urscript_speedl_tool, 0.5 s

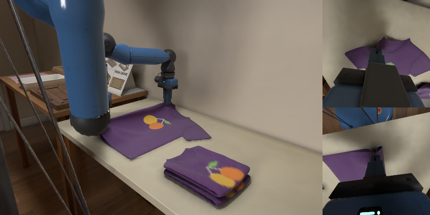R -234 371 857, 0 100 0, -71 0 70, 4. L 36 371 1126, 0 100 0, 71 -1 -70, 4. Base. Camera 1199, 0 34 94, 100 -1 0

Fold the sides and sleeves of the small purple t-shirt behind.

speedl(in_tool([0.000, -0.001, -0.108, 0.00, 0.00, 0.00]), a=5) # right
rq_move(246) # right
speedl(in_tool([0.000, 0.000, -0.107, 0.00, 0.00, 0.00]), a=5) # left
rq_move(243) # left
set_base([0.000, 0.000, 0.000])
